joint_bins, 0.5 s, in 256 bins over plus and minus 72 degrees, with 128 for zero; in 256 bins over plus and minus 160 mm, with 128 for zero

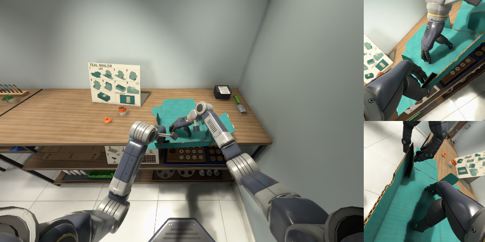R joints 1 52 -29 51 55 -78 -61, 583 8 15, 2 2 -100, 16 99 2, 96, tips 15 -9 122, 21 104 125, 3 108 125, -13 105 122, -28 103 103. L joints 12 25 -32 109 4 -95 17, 485 103 73, 0 0 -100, -99 12 0, 17, tips 15 -28 124, 21 -60 125, 4 -60 125, -12 -56 122, -28 -58 109. Torso joints 532. Base. Head 0 45. Camera 110 -1 596, 71 0 -70, 0 -100 0

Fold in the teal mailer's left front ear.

128 128 128 128 128 128 128 255 128 128 128 128 128 128 129 125 128 128 128 128 128 128 128 134 130 127 129 133 127 125 55 128 132 129 128 125 129 128 126 128 128 126 128 128 126 128 128 128 128 128 128 128
